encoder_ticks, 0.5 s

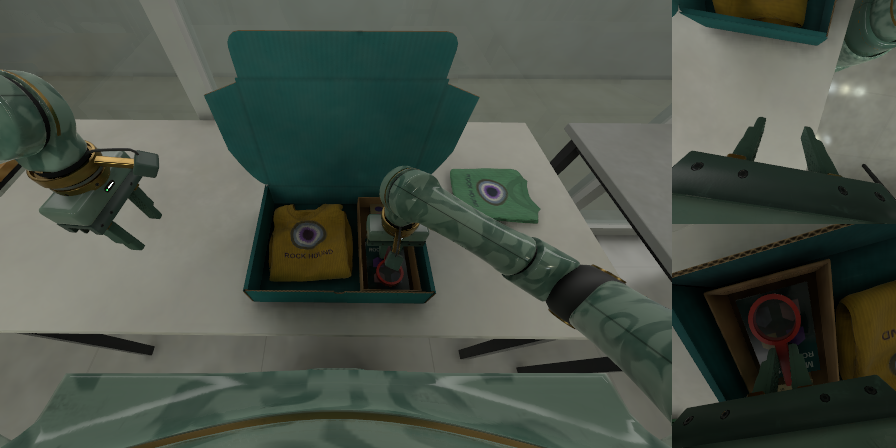R joints 43 27 -58 110 94 -133 -67, 393 -118 41, 0 -1 -100, 2 100 -1, 15. L joints 70 74 -63 130 126 -118 -1, 359 319 203, 0 0 -100, -100 10 0, 50. Torso joints 342. Base. Head 0 57. Camera 134 0 565, 54 0 -84, 0 -100 0
2534,2350,1394,3296,3120,534,1284,15,2846,2889,1335,3528,3478,702,2033,50,342,0,0,2048,2048,2700

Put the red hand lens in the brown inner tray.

2524,2346,1397,3286,3101,546,1266,11,2846,2889,1335,3528,3478,702,2033,50,342,0,0,2048,2048,2699
